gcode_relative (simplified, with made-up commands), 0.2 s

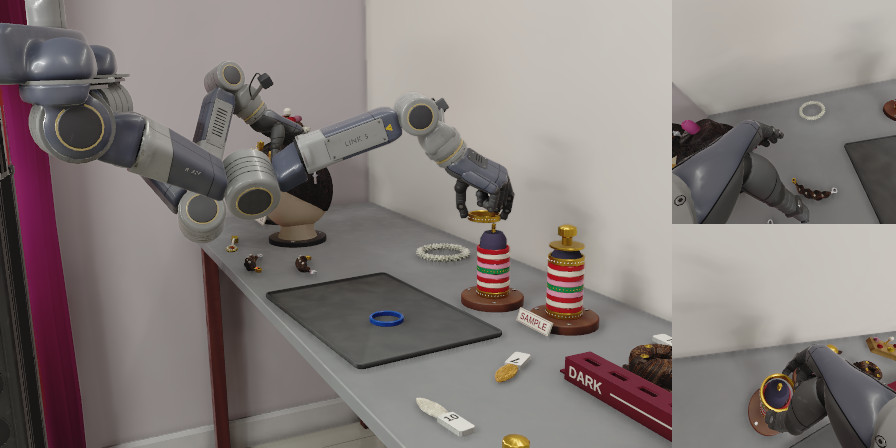R 762 -120 931, 17 35 -92, 89 -46 -1, 37, tips 16 9 124, 15 79 126, 6 43 68, -10 41 61, -21 40 56. L 474 221 982, 16 -30 -94, -88 -48 0, 96, tips 15 12 123, 21 -106 124, 4 -106 125, -13 -107 122, -28 -104 102. Base. Camera 228 -1309 1209, 21 95 -22, 98 -22 -3

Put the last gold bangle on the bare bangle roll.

T1 G91 G1 X12.5 Y-6.7 Z0.2 A0.0 B-0.1 C0.1 S22.1
T2 G91 G1 X0.1 Y-0.5 Z0.1
